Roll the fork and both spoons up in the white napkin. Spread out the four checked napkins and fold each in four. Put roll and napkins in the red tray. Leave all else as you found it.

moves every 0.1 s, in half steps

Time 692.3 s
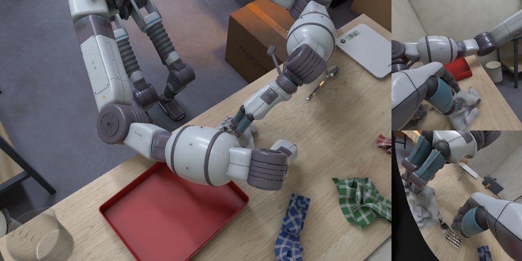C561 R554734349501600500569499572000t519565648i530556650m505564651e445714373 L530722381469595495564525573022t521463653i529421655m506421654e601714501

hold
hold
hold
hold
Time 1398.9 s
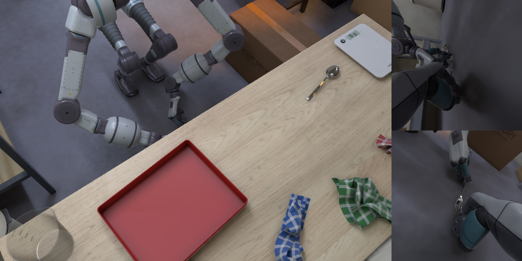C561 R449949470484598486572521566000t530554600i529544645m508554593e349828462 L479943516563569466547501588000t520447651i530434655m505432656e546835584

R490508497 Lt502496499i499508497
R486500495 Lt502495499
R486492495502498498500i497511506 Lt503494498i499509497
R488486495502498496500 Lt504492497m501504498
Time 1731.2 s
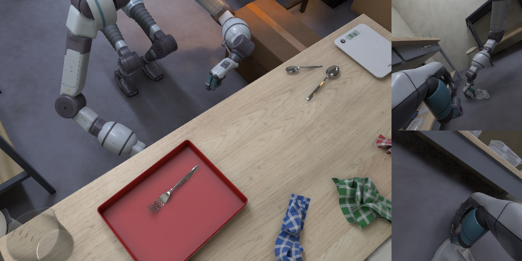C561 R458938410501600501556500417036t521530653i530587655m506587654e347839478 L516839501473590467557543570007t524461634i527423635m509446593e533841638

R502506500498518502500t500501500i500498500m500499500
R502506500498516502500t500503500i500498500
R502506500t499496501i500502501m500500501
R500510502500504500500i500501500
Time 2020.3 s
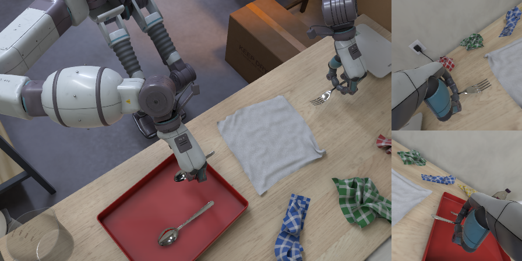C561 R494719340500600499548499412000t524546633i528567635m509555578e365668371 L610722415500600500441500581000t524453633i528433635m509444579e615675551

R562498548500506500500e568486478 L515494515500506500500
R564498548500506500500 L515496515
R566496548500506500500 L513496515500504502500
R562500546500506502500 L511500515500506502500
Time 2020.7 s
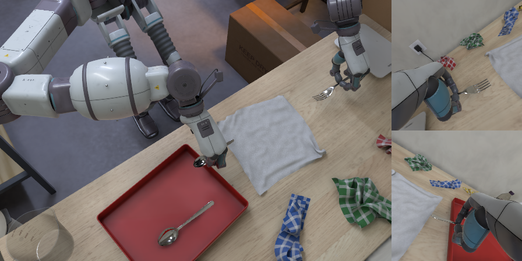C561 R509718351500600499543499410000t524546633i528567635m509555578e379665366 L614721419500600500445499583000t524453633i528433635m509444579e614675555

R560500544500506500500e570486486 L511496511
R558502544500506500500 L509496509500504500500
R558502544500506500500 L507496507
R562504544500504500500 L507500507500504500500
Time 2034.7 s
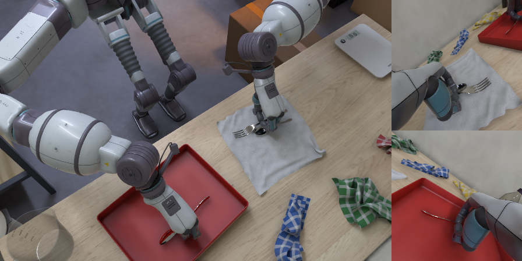C561 R489736306505600493562491422000t524549632i528566635m509555579e362678371 L550734389500600500449500586000t524452633i528433635m509444579e608678504

hold
Lt501497499i500503499
Lm500501502
hold
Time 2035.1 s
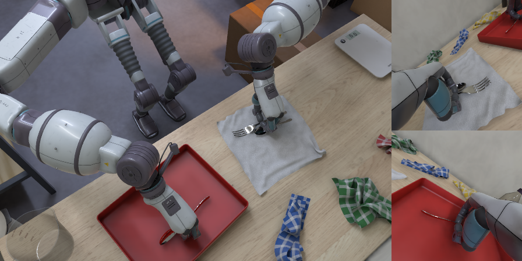C561 R489736306505600493562491422000t524549632i528566635m509555579e362678371 L550735389500600500449500586000t524452633i527433636m509444579e608679504

Lm500501503
hold
Lt500499500i500501500m500499500
Lt500501500i500499500m500499498
hold
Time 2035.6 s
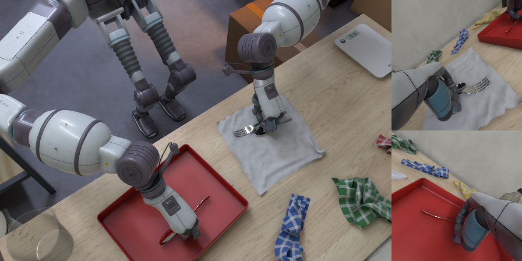C561 R489736306505600493562491422000t524549632i528566635m509555579e362678371 L550735389500600500449500586000t524453633i527432636m509444580e608679504

Lt500501500i500499500
Lt500502500i500499500
Lt500503500i499497500
Lt500506500i499493500m500501503
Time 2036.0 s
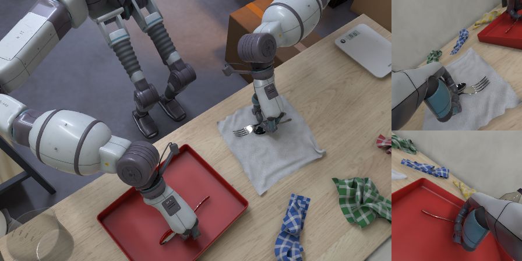C561 R489736306505600493562491422000t524549632i528566635m509555579e362678371 L550735389500600500449500586000t524455633i527430636m509444580e608679504

Lt500504500m500501507
Lm500500507
Lm500500507
Li500500499m500500506
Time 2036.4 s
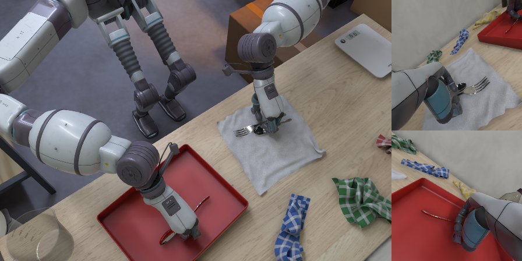C561 R489736306505600493562491422000t524549632i528566635m509555579e362678371 L550735389500600500449500586003t524459633i526425636m509445589e608679504

hold
hold
Lm500500501
Lm500500501
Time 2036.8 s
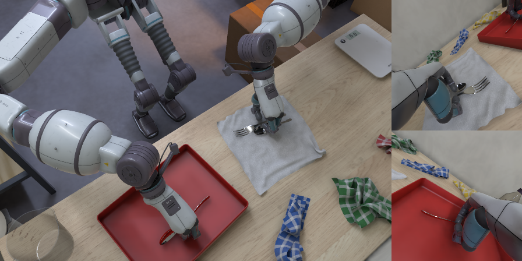C561 R489736306505600493562491422000t524549632i528566635m509555579e362678371 L550735389500600500449500586003t524459633i527425635m509446592e608679504

hold
hold
L500494500e500490500
L500486500e500486500
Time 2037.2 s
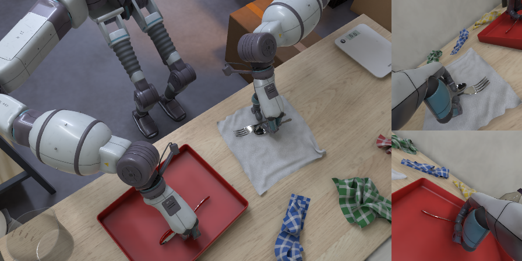C561 R489736306505600493562491422000t524549632i528566635m509555579e362678371 L550734389500600500449500586003t524459633i527425635m509446593e608678504

L500476500e500484500
Re500494500 L500472500
L500468500
Rt502504499i501494497m500501499 L500468500
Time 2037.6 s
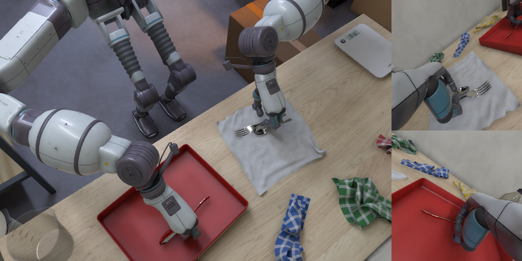C561 R489736306505600493562491422000t524549632i528566635m509555579e362677371 L550729389500600500449500586003t524459633i527425635m509446593e608675504

L502470502
L507472507
L520472520500502500500
L533472533500506500500
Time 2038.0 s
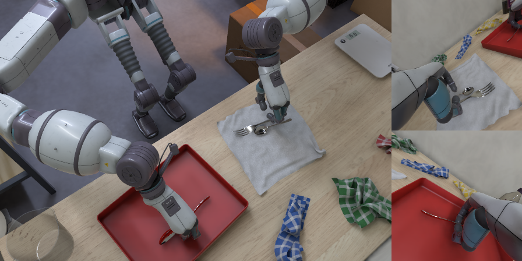C561 R489736306505600493562491422000t525548633i528565635m509556578e362677371 L552722392501600500450500586003t524459633i527425635m509446593e609672507

L548470547500506500500e519486572
L557472554500508502500e518486584
L559474558500508502500e517492592
L559480558502508500500e514498588
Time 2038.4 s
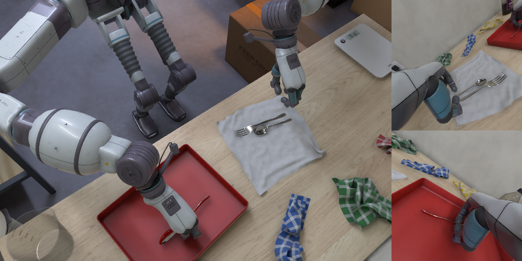C561 R489736306505600493562491422000t525548633i528565635m509556578e362677371 L564717403500600500454500589003t524459633i527425635m509446593e613670524

L559484554502508500500e510502583
L557486552500508500500e506506581
L559488554500510500500e504502587
L561490556500512500500
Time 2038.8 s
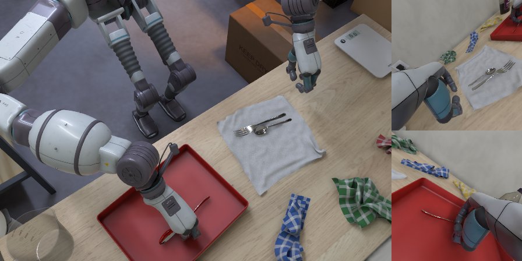C561 R489736306505600493562491422000t525548633i528565635m509556578e362677371 L576714414501600500461500592003t524459633i527425635m509446593e615671542

L563490558500512500500
L561492556502512500500
L557492552502510500500
L552494545500510502500
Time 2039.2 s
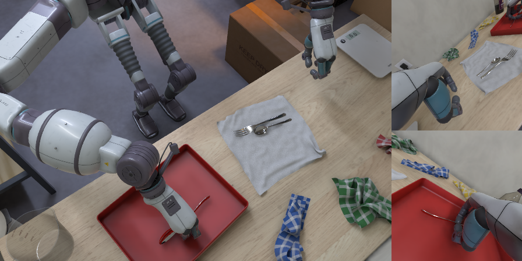C561 R489736306505600493562491422000t525548633i528565635m509556578e362677371 L589712426500600500469500595003t524459633i527425635m509446593e614673559

L543498538500508502500e491502553
L531498529500506500500e492498537
L515498515
L504500504
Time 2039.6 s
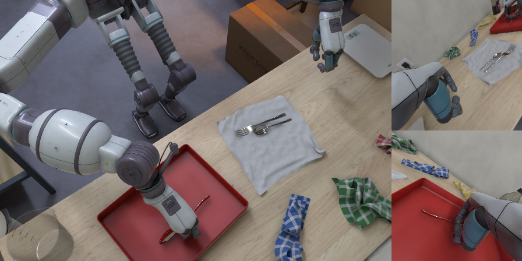C561 R489736306505600493562491422000t525548633i528565635m509556578e362677371 L594712431500600500472500596003t524459633i527425635m509446593e612673568

L500500498
hold
Rt501504499i500497498
R500498502t500501499i500499499
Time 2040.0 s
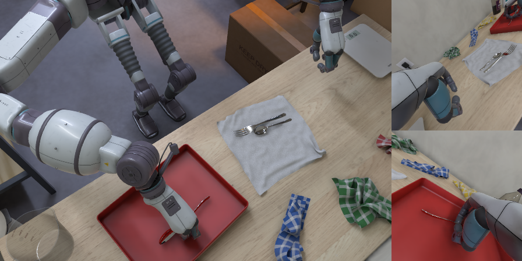C561 R489736306505600493562491422000t525548633i528566635m509556578e362677371 L594712431500600500472500596003t524459633i527425635m509446593e612673568

R498500504t500499500i500501500
R493500505
R491500507t500499500i500501500
R493498509t500499500
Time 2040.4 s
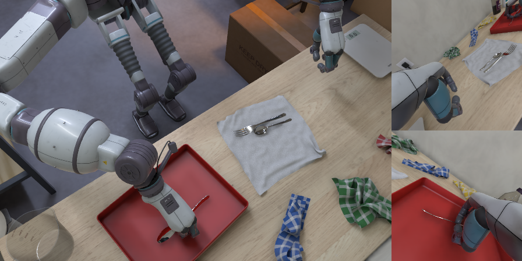C561 R487736307505600493562491422000t524546633i528567635m509556578e361677372 L594712430500600500472500596003t524459633i527425635m509446593e612673568

R493498509t501497500i500503500
R495500508t500493500i499509500m500499504
R496500504t500488500i498512500m500498508
R498500502t499492500i498508500m500498509
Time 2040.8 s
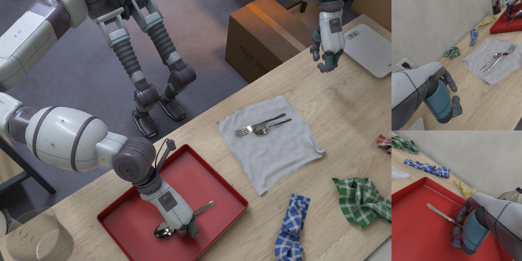C561 R486736309505600493562491422009t525537633i527578635m509554584e359677373 L594712430500600500472500596003t524459633i527425635m509446593e612673568

Rt500498500m500500509
Rt500502500
Rm500501504
Rm500500502
hold
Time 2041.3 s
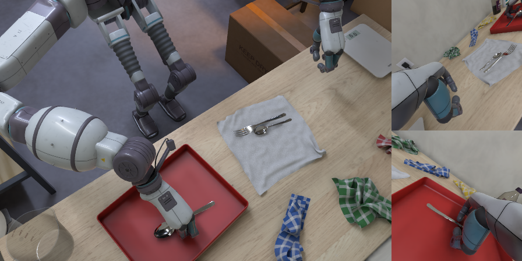C561 R486736309505600493562491422009t524537633i526579635m509554592e359677373 L594712430500600500472500596003t524459633i527425635m509446593e612673568

hold
R500500500498502498500t500503500i500497500
R502498500496506496500t500504500i501495500
R502496502494508495500t500504500
R502496502492508495500t500503500i501495500
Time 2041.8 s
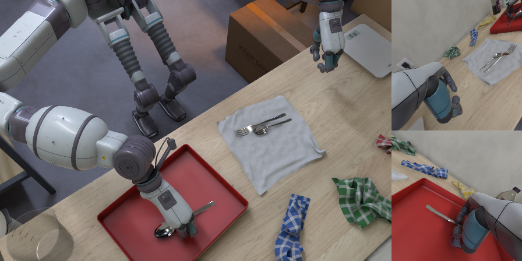C561 R487735309507599491559488420003t524541633i527575635m509554593e358677373 L594712430500600500472500596003t524459633i527425635m509446593e612673568

R500496500494508495500t500503500i500495500
R500498500496506498500i500495500
Rt500503500i501495500
R500500500498502500500t500504500i501495500
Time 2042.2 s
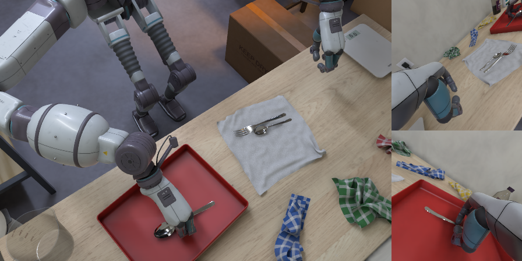C561 R487735309508599487555485418000t524544633i527569635m509554593e358678373 L594712430500600500472500596003t524459633i527425635m509446593e612673568

Rt500504500
Rt500500499i500499500
Rt500501498i500498498m500500499
Rt500502498i500497498m500500496
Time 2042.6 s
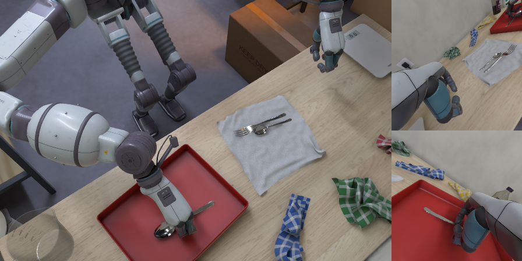C561 R487735309509599486555484418000t524545633i528567636m509554593e358678373 L594712431500600500472500596003t524459633i527425635m509446593e612673568

Rt500504499i500497498
Rm500500496
Rm500500496
hold
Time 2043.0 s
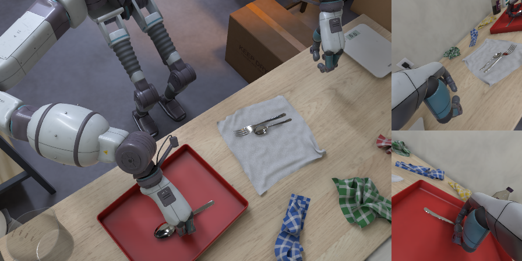C561 R487735309509599486555484418000t524546633i528566635m509554587e358678373 L594712431500600500472500596003t524459633i527425635m509446593e612673568

Rm500500497
hold
hold
R500500500
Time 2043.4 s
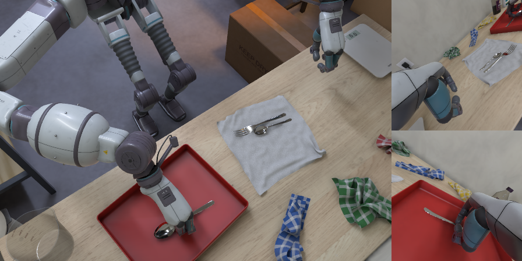C561 R487734309509599486555484418000t524547633i528566634m509554584e358678373 L594712431500600500472500596003t524459633i527425635m509446593e612673568

R500496500
R500488500
R500482500i501497499
R500480500
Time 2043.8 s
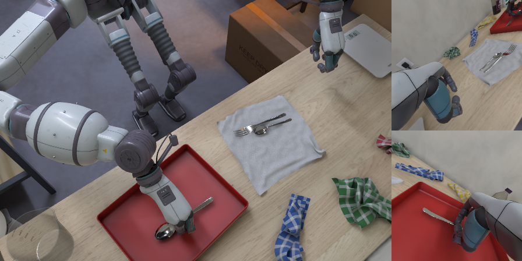C561 R487732309508599487555484418000t524547633i528565635m509554584e358677373 L594712430500600500472500596003t524459633i527425635m509446593e612673568

R500478500502498500500t501502499
R500478500i500497499
R502478502e500488500
R505478507500502500500e500486500
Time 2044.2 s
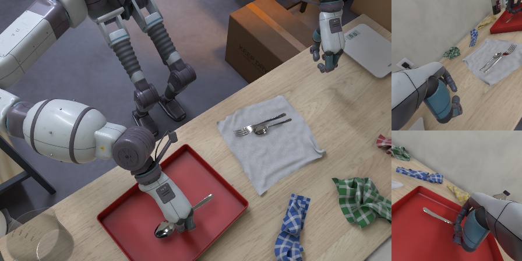C561 R487728309509599487555485418000t524547633i528565635m509554584e358676373 L594712430500600500472500596003t524459633i527425635m509446593e612673568

R511476513
R516472520500502500500m500500499
R520474526500502500500i500498499
R521474528500502500500
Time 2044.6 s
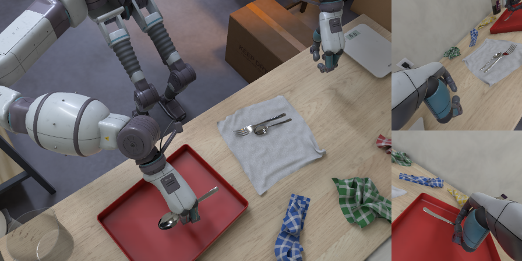C561 R490722314509599487554484417000t524547633i528565635m509554583e359674373 L594712430500600500472500596003t524459633i527425635m509446593e612673568

R520478526500502500500
R516480522500504500500
R512484517
R507492511
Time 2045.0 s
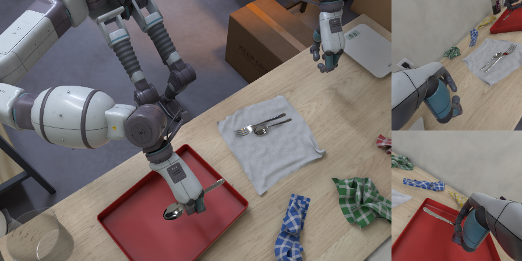C561 R494718318509599487552484416000t524547633i528565635m509554583e362673372 L594712431500600500472500596003t524459633i527425635m509446593e612673568

hold
R500500500
hold
hold
R509498511
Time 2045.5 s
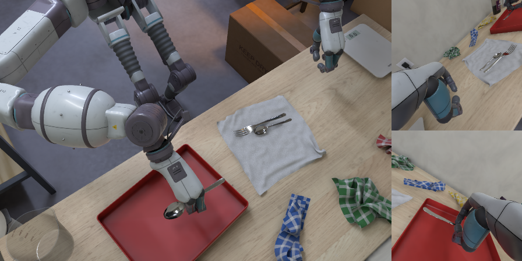C561 R494718318509599487552484416000t524547633i528565635m509554583e362673372 L594712430500600500472500596003t524459633i527425635m509446593e612673568

R518498524500502500500e513492495
R525498534e517490494
R528496539500502502500e521490492
R532498545500504502500
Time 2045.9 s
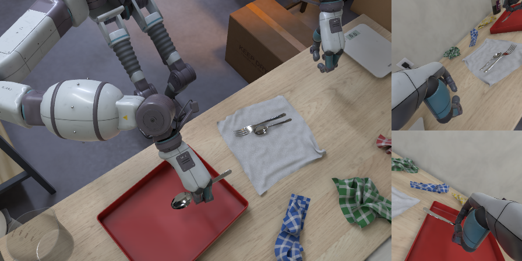C561 R499718325508599487551484415000t524547633i528565635m509554583e365671370 L594712431500600500472500596003t524459633i527425635m509446593e612673568

R537496550
R541498556500504500500
R543496556e539488488
R545498560500504500500t501502500
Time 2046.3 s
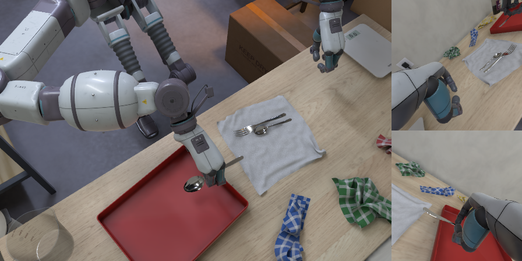C561 R508717337508599486549484414000t524547633i528565635m509554583e373670368 L594712430500600500472500596003t524459633i527425635m509446593e612673568

R545496560
R545500560500504502500
R545498558500504502500t501502499e555488487
R545498560e557484489
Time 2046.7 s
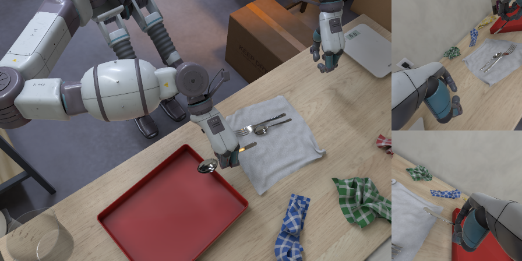C561 R517717349507599486546484413000t524547633i528565635m509554583e384668365 L594712430500600500472500596003t524459633i527425635m509446593e612673568

R543498558500504500500
R541498554
R539500552502504500500
R539502552e561490496
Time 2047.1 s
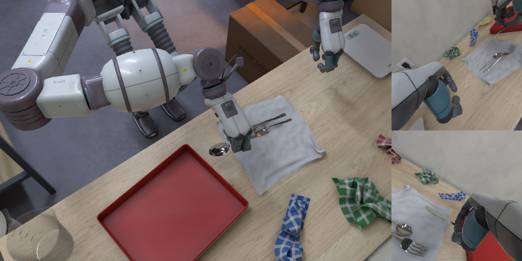C561 R526717361507599486544484411000t525547633i528565635m509554583e396667363 L594712430500600500472500596003t524459633i527425635m509446593e612673568

R541506554500504502500e565488496
R541506554e568494498
R543506554500504500500m500501499e564498498
R541510552500504500500i500497498e564500500
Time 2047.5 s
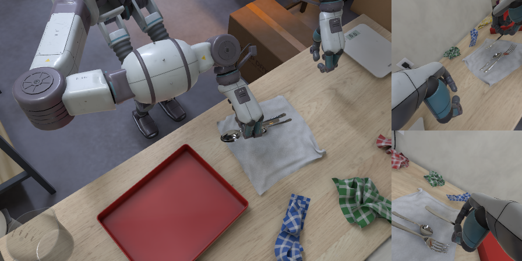C561 R535718372507599486542484410000t525547633i528565635m509555583e410666362 L594712431500600500472500596003t524459633i527425635m509446593e612673568

R539510550500504500500m500500498e564502502
R536510546t500503499i501497498m500500499e562500506
R530516541500502500500e552504505
R525514532500502500500e542506504
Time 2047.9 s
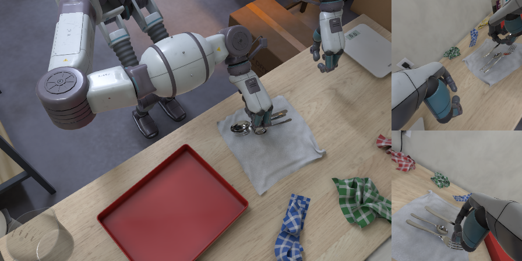C561 R542721381507599486540484410000t525547633i528565635m509555582e423666363 L594712430500600500472500596003t524459633i527425635m509446593e612673568

R520518524e534510503
R516524518m500500501e526512502
R515528513e520512502
R509530511e516516502
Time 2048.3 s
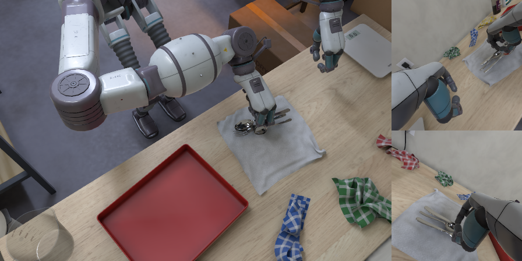C561 R545725384506599486539484409000t525547633i528565635m509555582e429669364 L594712430500600500472500596003t524459633i527425635m509446593e612673568

R505524507e510512501
R504516504
Rm500500501
hold
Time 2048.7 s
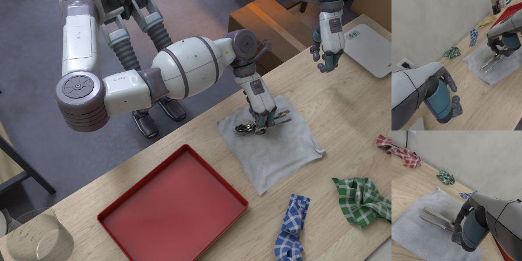C561 R546729386506599486540484409000t525547633i528565635m509555583e430670364 L594712430500600500472500596003t524459633i527425635m509446593e612673568

hold
R498500500
R498506498
R500510498
R500512498
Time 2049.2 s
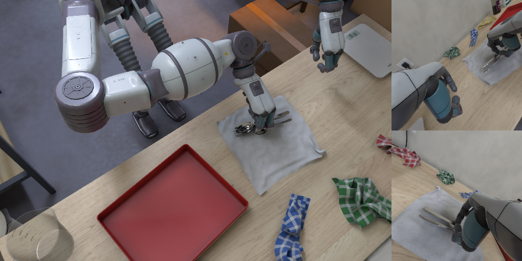C561 R546730385506599486540484409000t525547633i528565635m509555583e430671364 L594712430500600500472500596003t524459633i527425635m509446593e612673568

R500510500
R500512500
R500512500
R500512500
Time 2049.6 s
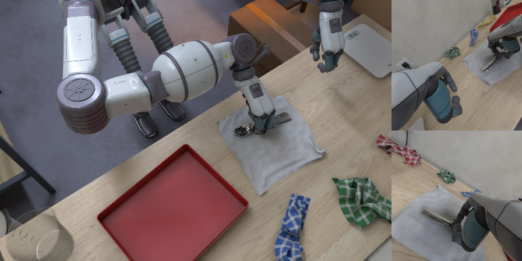C561 R546732385506599486540484409000t525547633i528565635m509555583e430673364 L594712431500600500472500596003t524459633i527425635m509446593e612673568

R500512500
R500510500t500504498i500495497m500500499
Rt500503499i500496498
R500498500
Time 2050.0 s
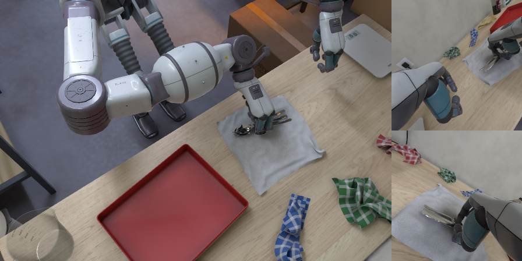C561 R546734385506599486540484410000t524547633i528565635m509555582e430674364 L594712431500600500472500596003t524459633i527425635m509446593e612673568

hold
Rm500500501
hold
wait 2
Rt500502499i500498499
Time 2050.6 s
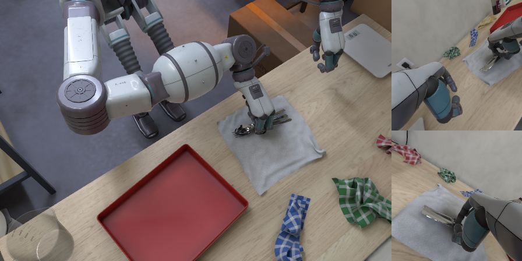C561 R546733385506599486540484410000t524547633i528565635m509555583e430674364 L594712430500600500472500596003t524459633i527425635m509446593e612673568

Rt500501500i500499500
Rt500499500i500501500
hold
Rt500498500i500501500
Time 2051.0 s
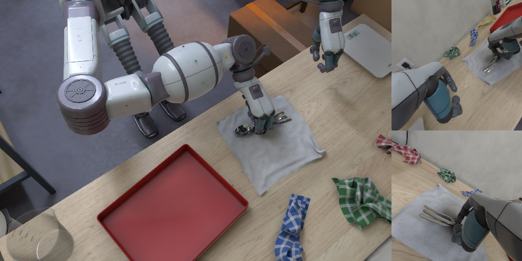C561 R546734385506599486540484409000t524546634i528566636m509555583e430674364 L594712430500600500472500596003t524459633i527425635m509446593e612673568

Rt500498500i500502500
Rt500496500i499504500
Rt500494500i499509500m500499503
Rt500496500m500499506
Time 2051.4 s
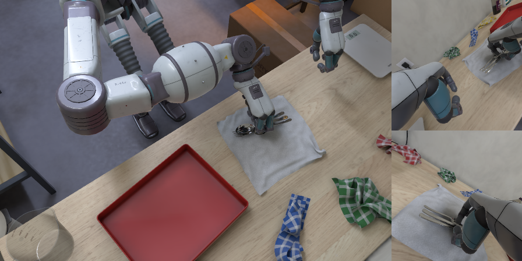C561 R546733385506599486540484409002t524541634i527573636m509554585e430674364 L594712430500600500472500596003t524459633i527425635m509446593e612673568

Rt500499500m500500507
Rm500500505
Rm500500503
Rm500500502
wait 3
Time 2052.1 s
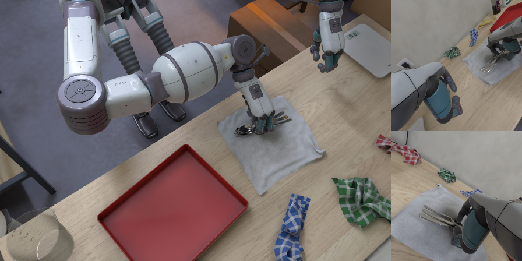C561 R546733385506599486540484409004t524541634i527575636m509554592e430674364 L594712430500600500472500596003t524459633i527425635m509446593e612673568

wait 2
R500494500
R500488500
R498480500
R498478500
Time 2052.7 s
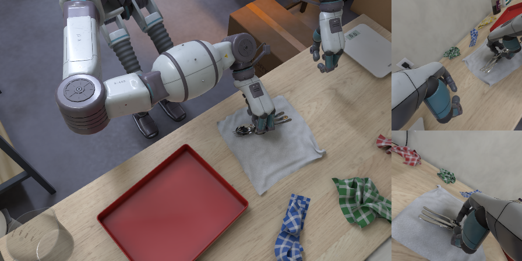C561 R546731385506599486540484410004t524541634i527575636m509554592e430673364 L594712430500600500472500596003t524459633i527425635m509446593e612673568

R500474500
R500474500
R498474500
R492474499500498500500e488484499
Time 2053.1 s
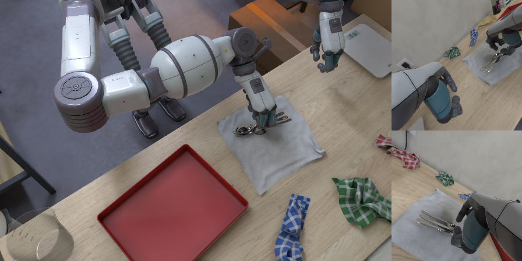C561 R546726385506599486540484409004t524541634i527575636m509554592e429671364 L594712430500600500472500596003t524459633i527425635m509446593e612673568

R480474496502492502500e470478497
R465474493504486502500
R447474487506478503500
R433474486508472505500
